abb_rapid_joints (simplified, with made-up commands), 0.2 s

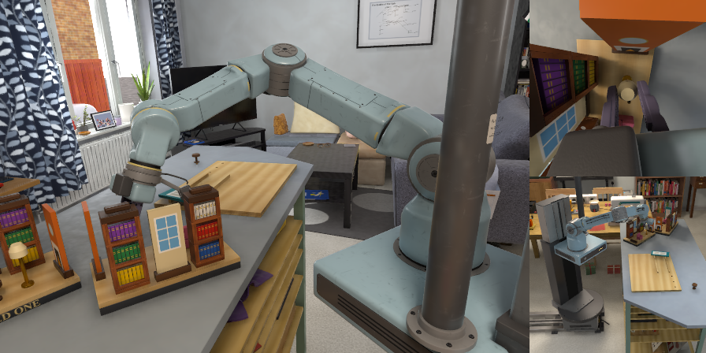R joints -10 65 74 99 -80 55 -16, 373 494 102, -10 41 -91, 98 22 0, 25. Torso joints 563. Camera -281 599 393, 80 -50 -32, -54 -84 -4
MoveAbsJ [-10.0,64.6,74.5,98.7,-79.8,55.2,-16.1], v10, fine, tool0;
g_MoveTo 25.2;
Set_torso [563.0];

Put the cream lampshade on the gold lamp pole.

MoveAbsJ [-10.1,64.7,74.3,98.7,-79.8,55.2,-16.1], v10, fine, tool0;
g_MoveTo 23.0;
